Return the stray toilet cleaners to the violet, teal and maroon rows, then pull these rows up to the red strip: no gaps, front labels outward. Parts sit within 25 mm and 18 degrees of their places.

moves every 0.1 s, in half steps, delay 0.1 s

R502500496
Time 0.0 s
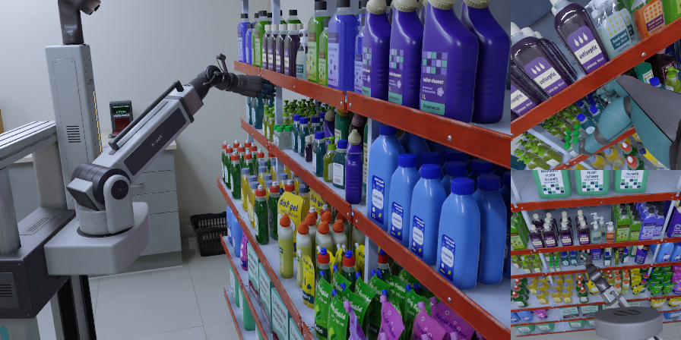C515 R507550726530535589595499468093t515490622i521603619m504605623r487605619l472601598e452549672

B497500505
B489500519
B478500536
B469500550
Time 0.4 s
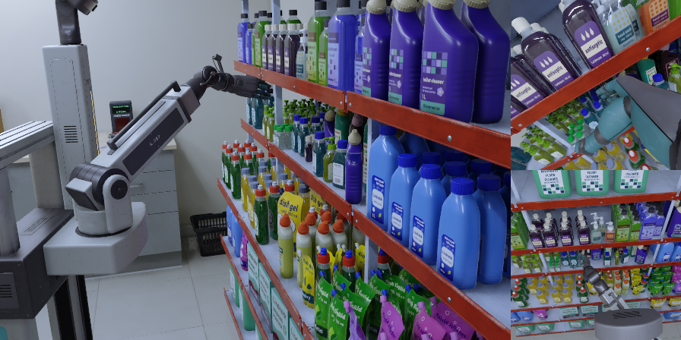C515 R496551734524535590597500474093t515490622i521603619m504605623r487605619l472602598e443549676

B464499559
B464499561
B466499557
B472499547
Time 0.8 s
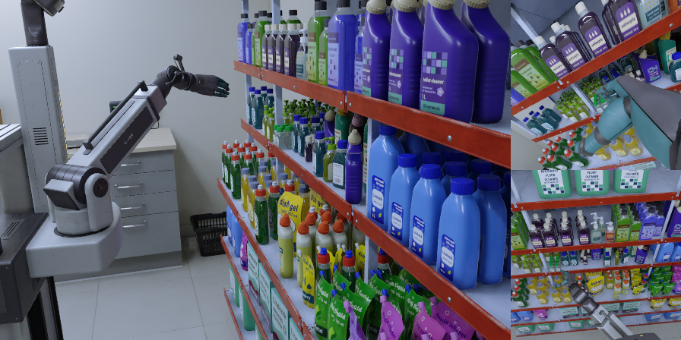C515 R449550754506535593600499494093t515490622i521603619m504605623r487605619l472602598e413549687

B481500532
B492500515
hold
R507500500
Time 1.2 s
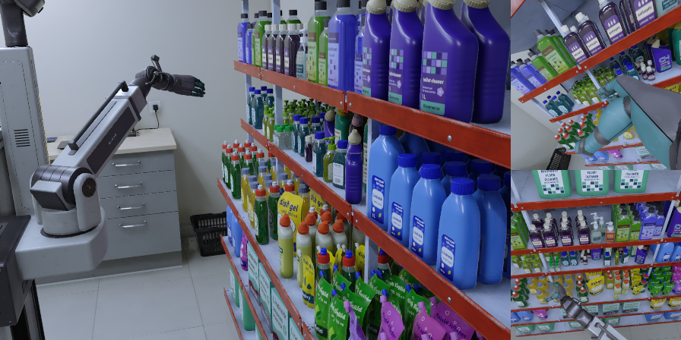C515 R440551757502535593600499498093t515490622i521603619m504605623r487605619l472602598e403549689

hold
hold
hold
hold
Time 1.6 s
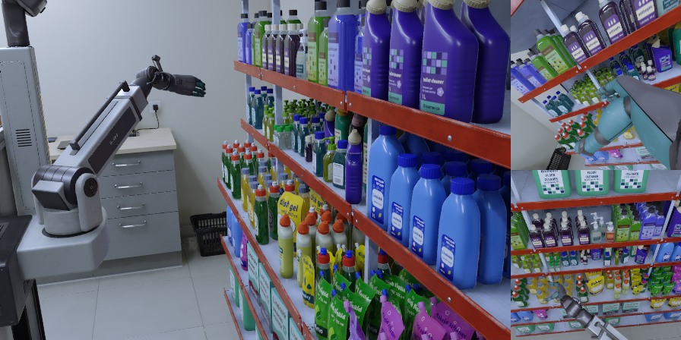C515 R439550757502535594600499498093t515490622i521603619m504605623r487605619l472602598e403549689

hold
R503502498
R503508498e500508500
R503520498e498522501
R503532498e501534502
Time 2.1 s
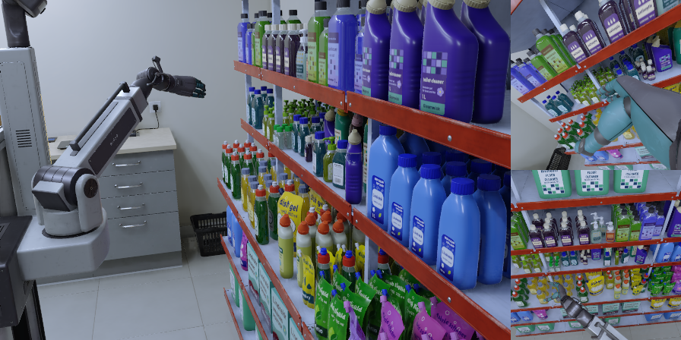C515 R440553757502535593600499498093t515490622i521603619m504605623r487605619l472602598e403552689

R503540498e498540501
R503548498e498548501
R503548498e498548501
R503546498e498546501
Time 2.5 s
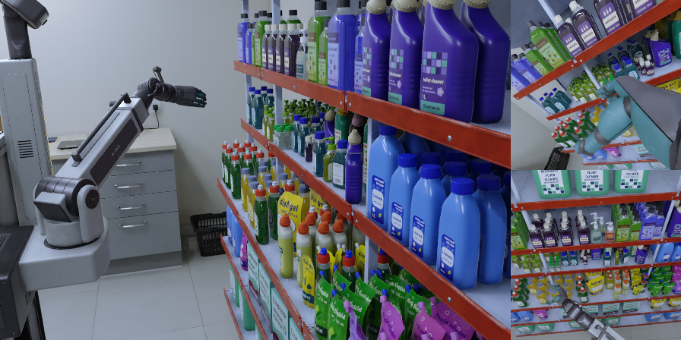C515 R440563757502535594600499498093t515490622i521603619m504605623r487605619l472602598e403562689

R503542498e498542501
R503542498e498542501
R503542498e498542501
R503542498e498542501
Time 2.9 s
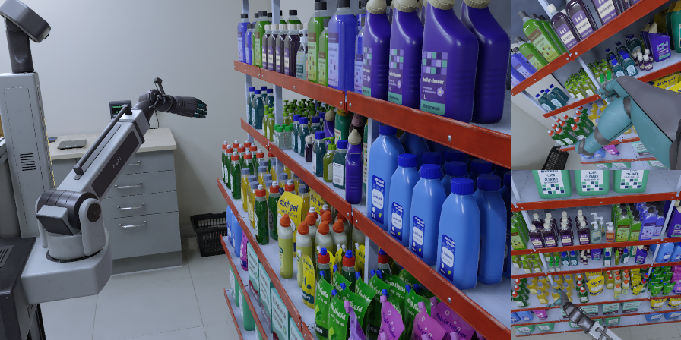C515 R440574757502535594600499498093t515490622i521603619m504605623r487605619l472602598e403572689

R503536498e498538501
R503538498e499540503
R502538499e498538501
R502538499e499540503
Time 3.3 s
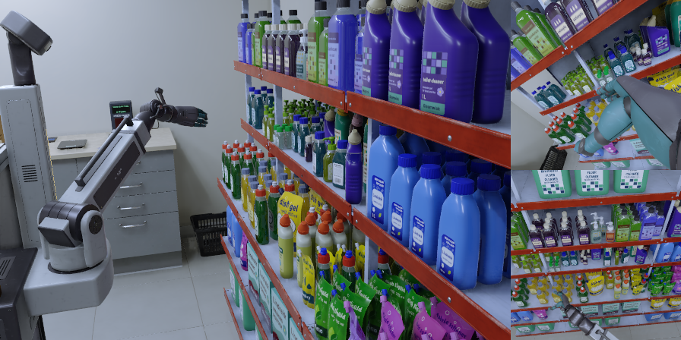C515 R439582757502535594600499498093t515490622i521603619m504605623r487605619l472602598e403580689

R503540498e500540500
R503540498e500540500
R503538498e500538500
R503536498e498538501
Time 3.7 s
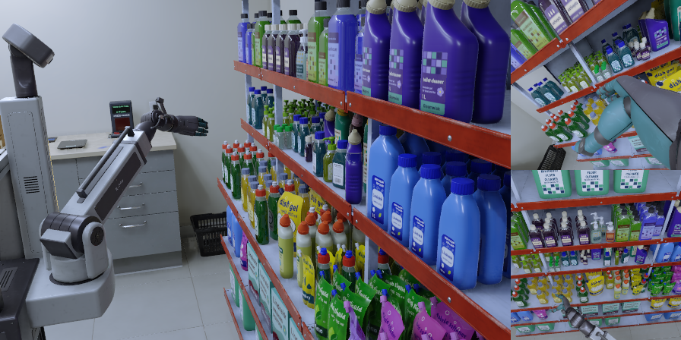C515 R439591757502535594600499498093t515490622i521603619m504605623r487605619l472602598e403589689

R503528498e499532503
R503516498
hold
hold
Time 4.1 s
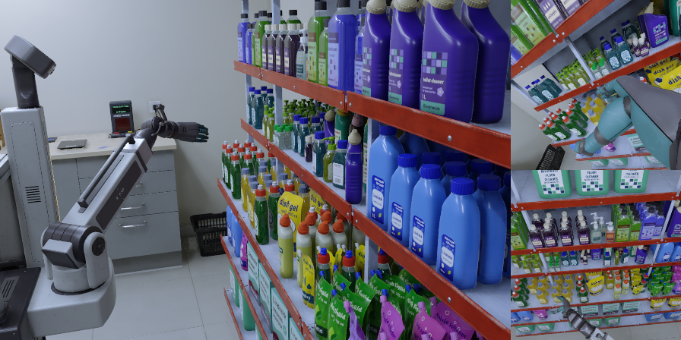C515 R440595757502535594600499498093t515490622i521603619m504605623r487605619l472602598e403593689

hold
R502502499
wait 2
R507500496499500498500
R513500494494500494500
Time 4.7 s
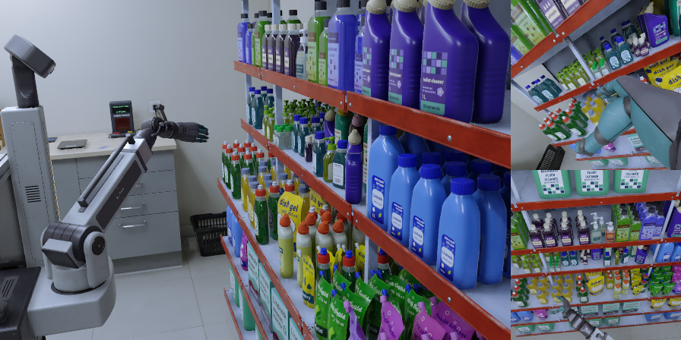C515 R440595757503536593600499498093t515490622i521603619m504605623r487605619l472602598e403594689

R520498490490498488500
R527498483484498482500
R535498477479498475500
R544496472473496470500
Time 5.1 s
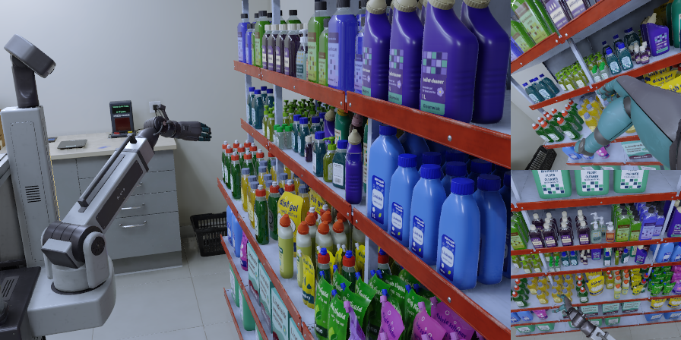C515 R445595753507546588599485500093t515490622i521603619m504605623r487605619l472602598e406593687

R551496465468494466500
R557498459463494462500
R564498451457496459500
R568496444453496457500
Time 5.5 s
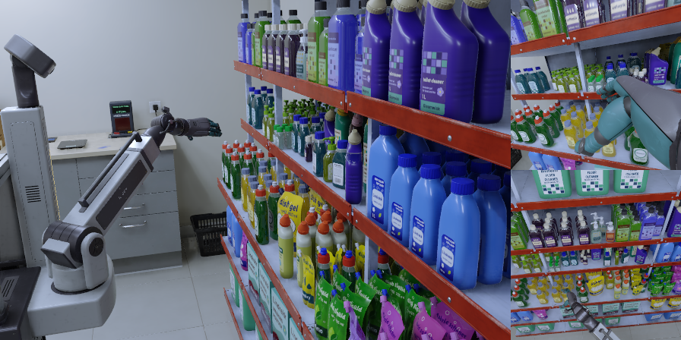C515 R456595746518563576592462510093t515490622i521603619m504605623r487605619l472602598e414590683

R571494437449494454500
R574494431445494455500
R577492424439494454500
R576490419436492453500
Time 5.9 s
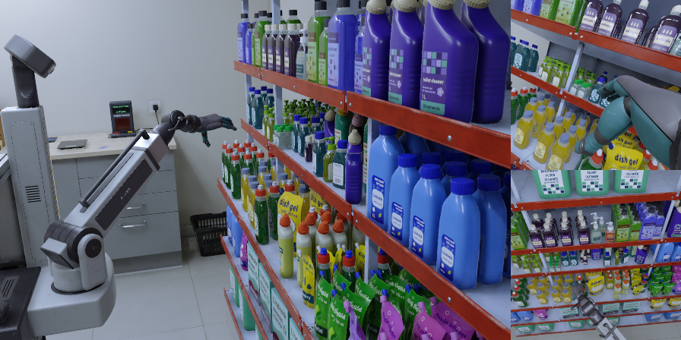C515 R472595730540578547573441535093t515490622i521603619m504605623r487605619l472602598e423586676

R576488415436492456500
R574484412436494456500
R570482409434494457500
R566480410433494463500
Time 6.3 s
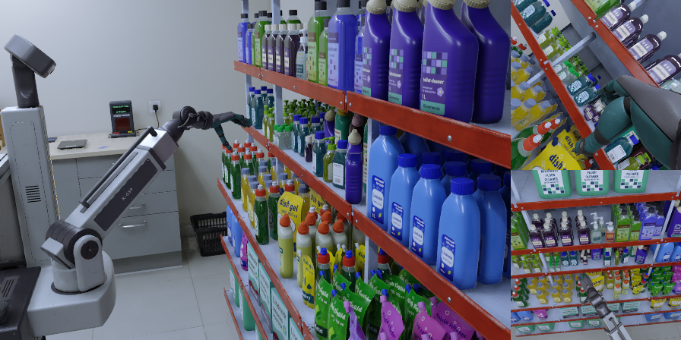C515 R490591710566574511550445567093t515490622i521603619m504605623r487605619l472602598e432582667

R561478410435494466500
R554476415439494468500
R549476418441496472500
R544476424444496477500
